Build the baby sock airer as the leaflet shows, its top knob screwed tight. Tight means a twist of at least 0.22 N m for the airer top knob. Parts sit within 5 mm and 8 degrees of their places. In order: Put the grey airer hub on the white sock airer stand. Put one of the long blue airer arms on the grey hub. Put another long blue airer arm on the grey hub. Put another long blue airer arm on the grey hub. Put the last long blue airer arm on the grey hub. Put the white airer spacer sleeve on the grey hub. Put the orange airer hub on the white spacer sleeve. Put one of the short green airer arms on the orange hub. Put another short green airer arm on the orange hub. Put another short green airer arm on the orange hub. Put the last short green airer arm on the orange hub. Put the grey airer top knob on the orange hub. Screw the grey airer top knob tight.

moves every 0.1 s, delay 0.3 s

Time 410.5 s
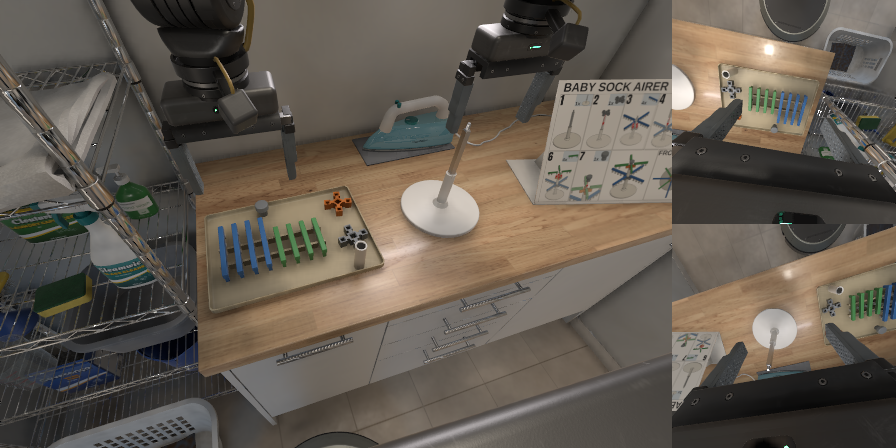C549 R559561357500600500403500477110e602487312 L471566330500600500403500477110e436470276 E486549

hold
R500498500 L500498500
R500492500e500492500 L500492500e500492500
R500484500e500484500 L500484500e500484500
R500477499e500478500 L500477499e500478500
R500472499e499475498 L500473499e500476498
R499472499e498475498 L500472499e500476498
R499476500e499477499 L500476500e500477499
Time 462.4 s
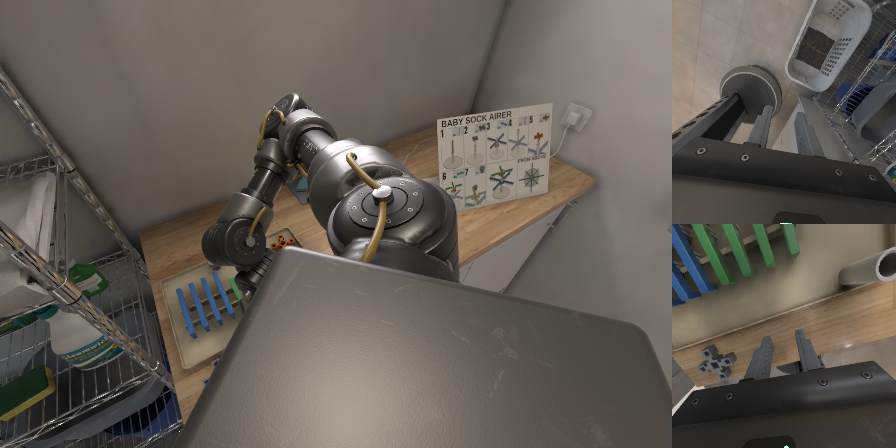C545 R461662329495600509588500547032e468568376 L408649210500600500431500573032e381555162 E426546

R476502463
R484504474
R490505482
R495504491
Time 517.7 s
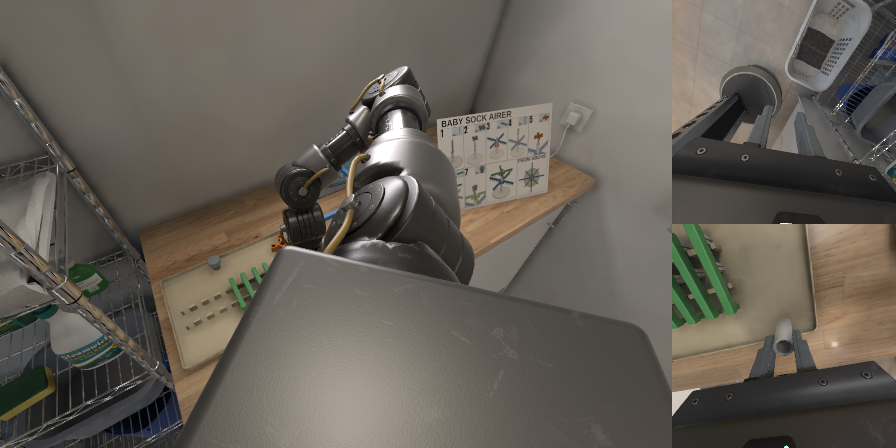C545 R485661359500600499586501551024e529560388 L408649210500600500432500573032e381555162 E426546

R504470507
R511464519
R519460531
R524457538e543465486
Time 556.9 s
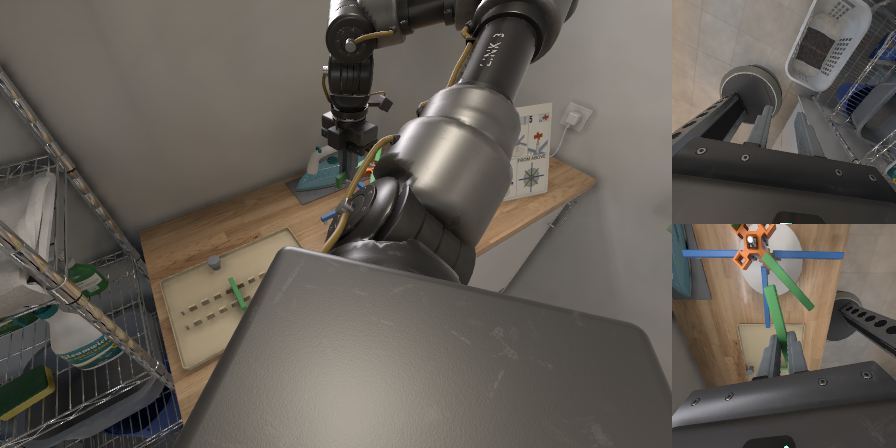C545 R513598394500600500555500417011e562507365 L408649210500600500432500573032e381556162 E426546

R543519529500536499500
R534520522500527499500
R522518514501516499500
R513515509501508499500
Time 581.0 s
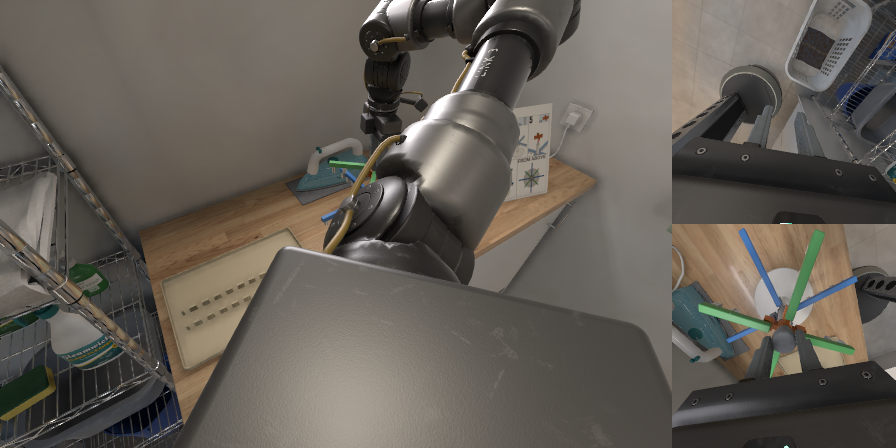C545 R528608415500600500511500401032e564517369 L409649210500600500431500573032e381556162 E426546

R502500500500558499500e500500500
R501500500500559499500e498499501
R502500500500558500500
R501500500500558500500e500500500
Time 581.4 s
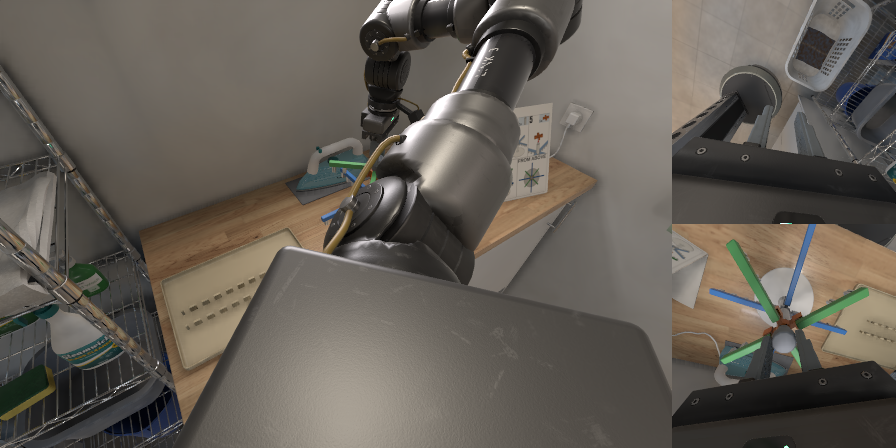C545 R528608415500600500435500424032e564518369 L409649210500600500432500573032e381556162 E426546

R501500500500559500500
R501500500500555500500
R501500500500535500500
R502500500500515500500
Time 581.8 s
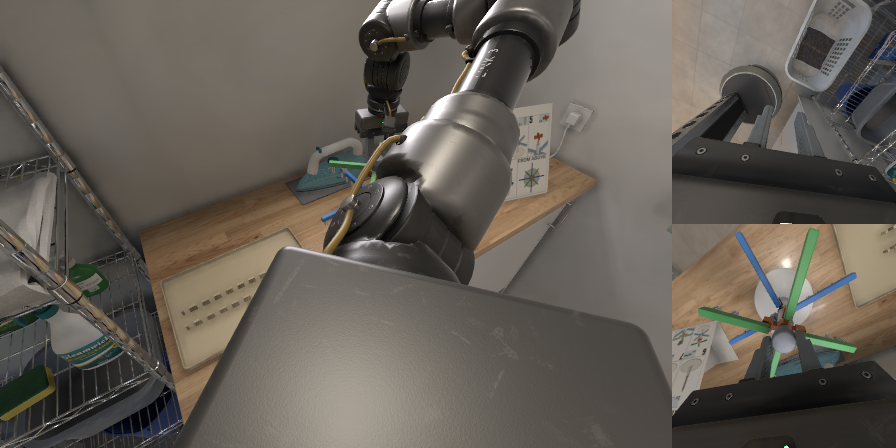C545 R527608415500600500400500496032e564518369 L409649210500600500431500573032e381556162 E426546

hold
hold
R501500500500499500510
R501500500500499500509
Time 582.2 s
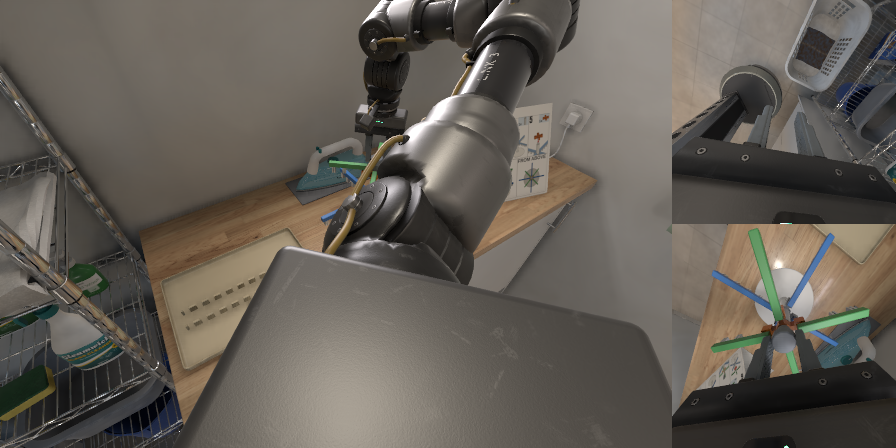C545 R528608415500600500404500527032e565520370 L409650210500600500431500573032e381556162 E426546

hold
R501500500500500500500
R500500500500496500500
R499500500500477500500
R500499500500456500500
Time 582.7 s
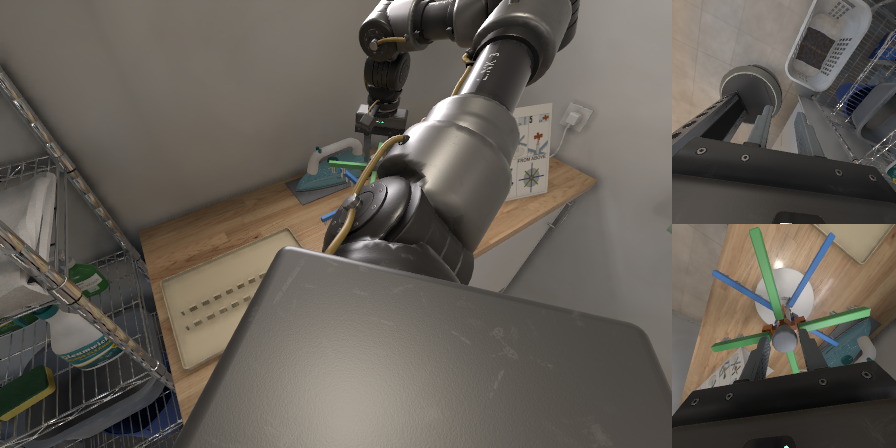C545 R527608415500600500404500526041e564519370 L408649210500600500431500573032e381556162 E426546

R500499499500444500500
R500500499500442500500
R500500500500441500500
R500500500500441500500
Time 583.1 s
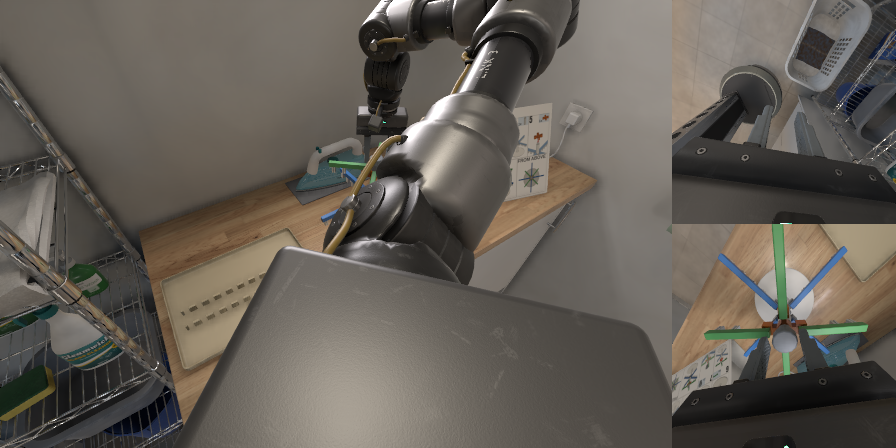C545 R528608415500600500400500497041e564518369 L409649210500600500431500573032e381556162 E426546

R500500500500441500500
R500500500500441500500
R500499500500442500500
R500499499500442500500
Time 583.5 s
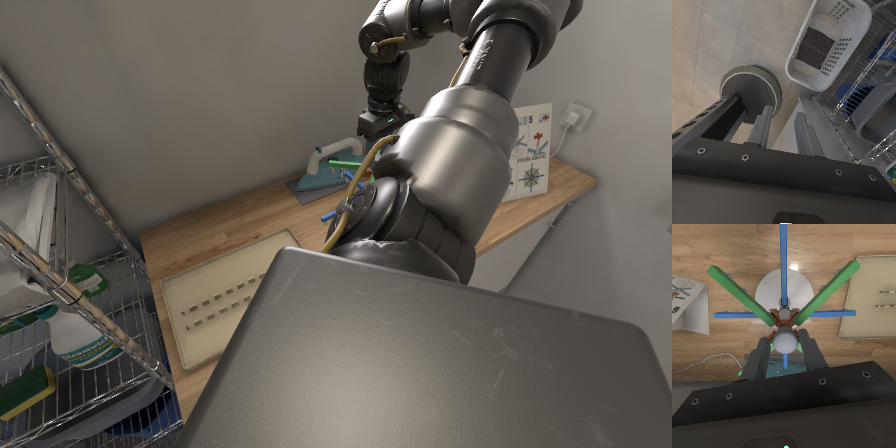C545 R528608415500600500434500425041e561513369 L408649210500600500431500573032e381556162 E426546

R500499499500442500500
R500500500500441500500
R500500500500442501500
R500500500500442500500e487486498
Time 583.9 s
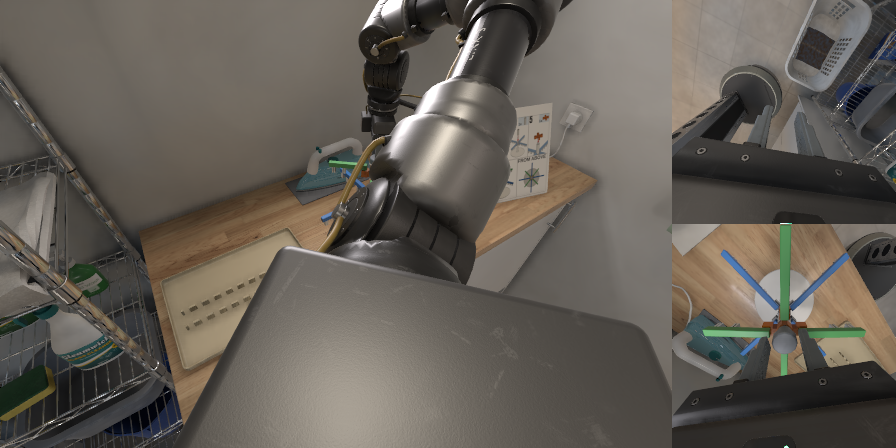C545 R528608415500600500521500402041e557507368 L408649210500600500432500573032e381556162 E426546

R500500500500442500500
R500499500500441500500
R500499499500442500500
R501500499500442500500
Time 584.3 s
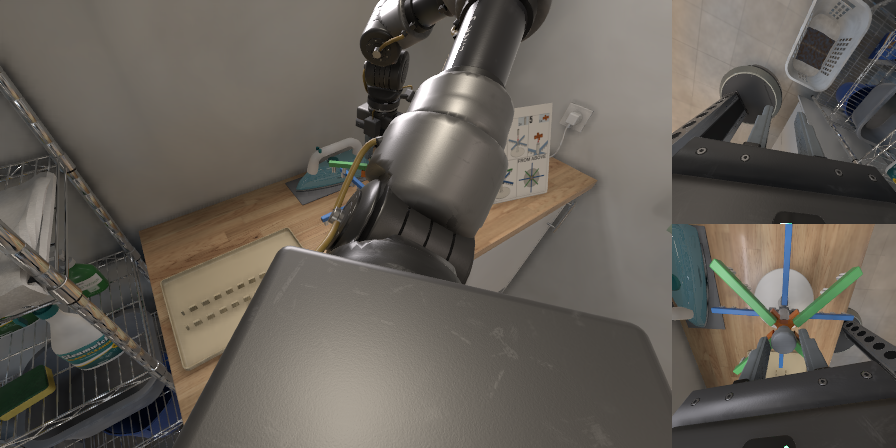C545 R527608415500600500586500449041e551502368 L408649210500600500432500573032e381556162 E426546

R501500500500442501500
R500500500500442501500
R500500500500442500500
R500500500500442500500
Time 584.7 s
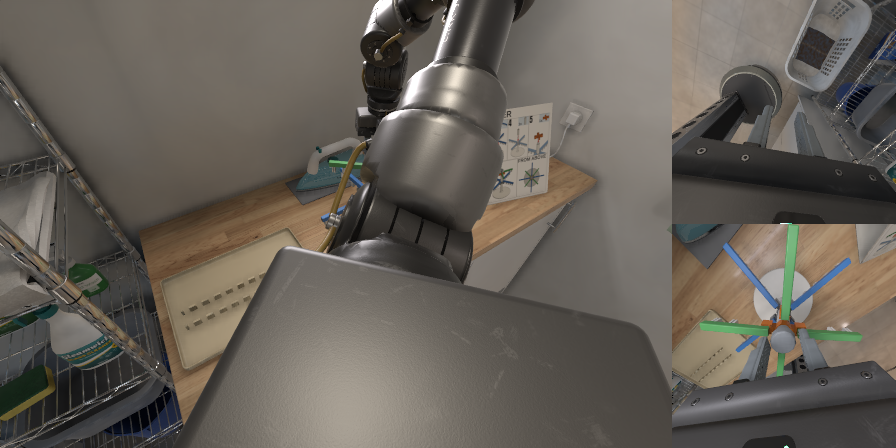C545 R528608415501600500596499528041e546498368 L408649210500600500432500573032e381556162 E426546

R500499500500442500500
R500499499500441500500
R500500499500441500500
R500500500500442500500
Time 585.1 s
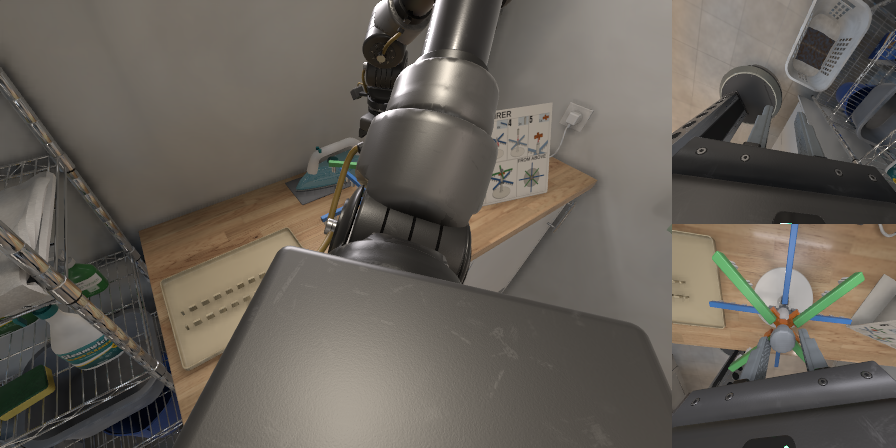C545 R528608415500600500545500589041e540494368 L408649210500600500431500573032e381556162 E426546

R500500500500442500500
R500500500500445500500
R500499500500465500500
R500499500499485501500
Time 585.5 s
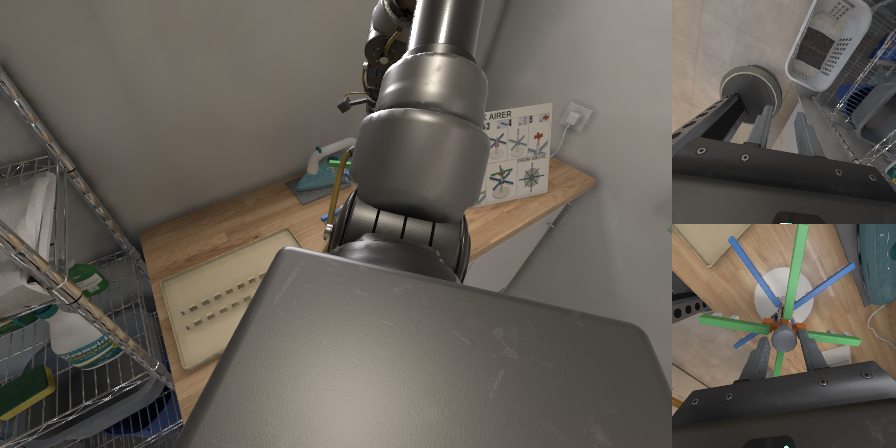C545 R528608415501600500465500594041e533492368 L408649210500600500432500573032e381556162 E426546

hold
R501500500500500500460
R500500500
hold
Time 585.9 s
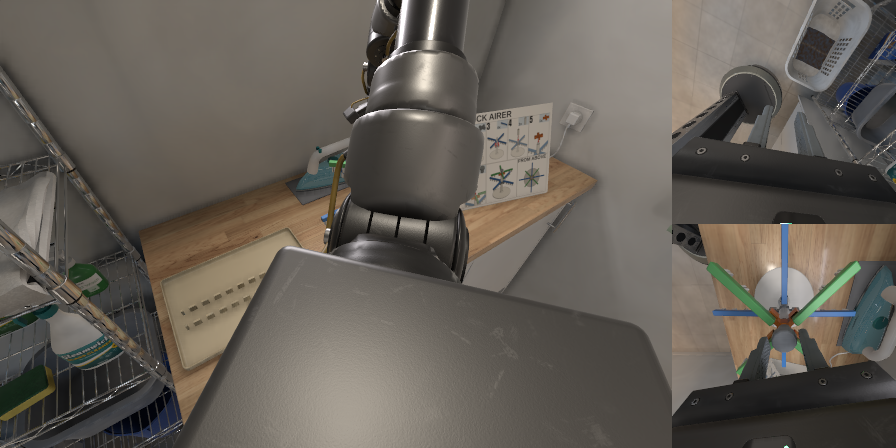C545 R528608415500600500430500571041e531491368 L409649210500600500432500573032e381556162 E426546

hold
hold
hold
R500500499500504500500
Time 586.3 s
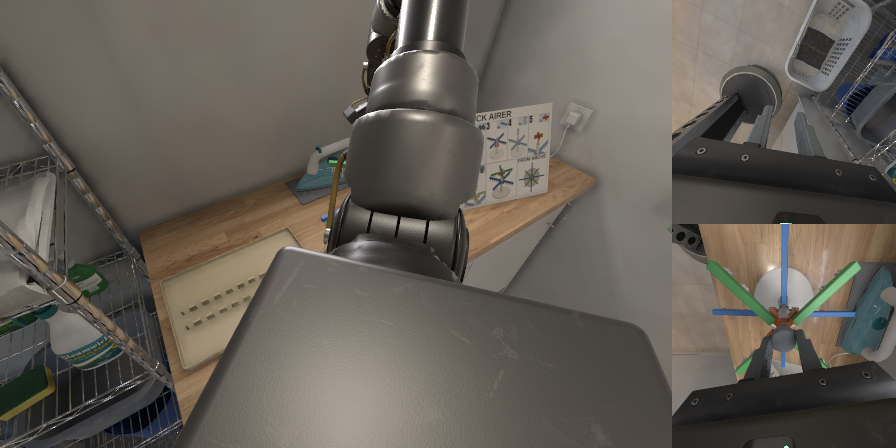C545 R528608415500600500430500571032e530491368 L408649210500600500431500573032e381556162 E426546

R500500499500523500500
R500500499500544500500
R500500499500556500500
R500500499500559500500
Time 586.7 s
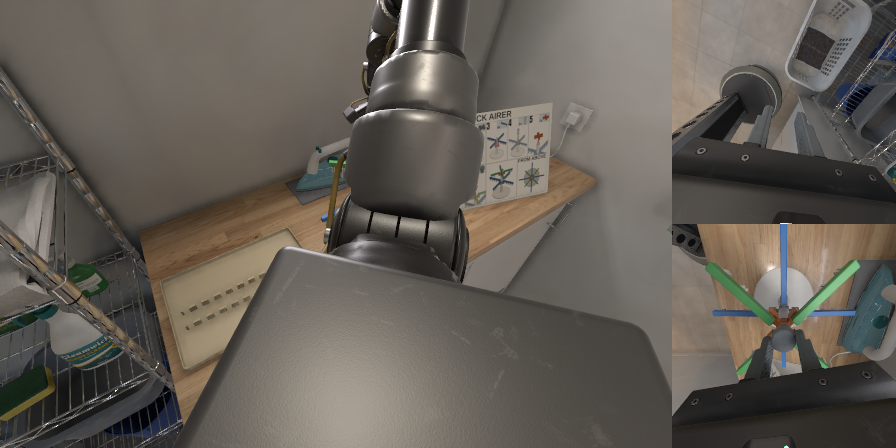C545 R528608415500600500439500579032e532491368 L409649210500600500431500573032e381556162 E426546

R500500499500558500500
R500500500500559500500
R500500500500558500500
R500500500501559500500
